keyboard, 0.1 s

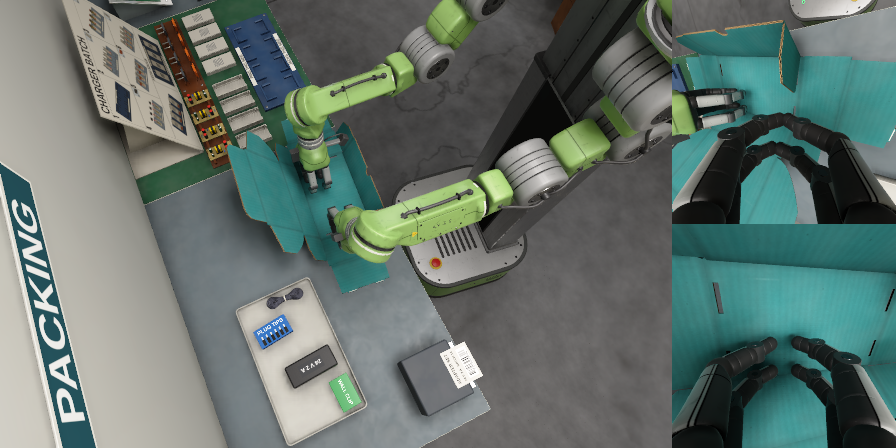R -68 1045 517, 2 98 -20, 37 -20 -91, 15, tips 18 -14 146, 18 16 147, -18 16 147, -18 -16 146. L -1 960 359, -23 89 40, 29 46 -84, 0, tips 18 4 145, 18 -6 145, -18 -14 144, -18 -4 142. Base. Camera 1886, -1 93 36, 100 2 0

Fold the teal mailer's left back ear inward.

R> z15 L> a6 f9 s20 i3 q1 j3 thumb 0 6 3 index 0 -9 4 middle 0 -9 4 ring 0 8 4
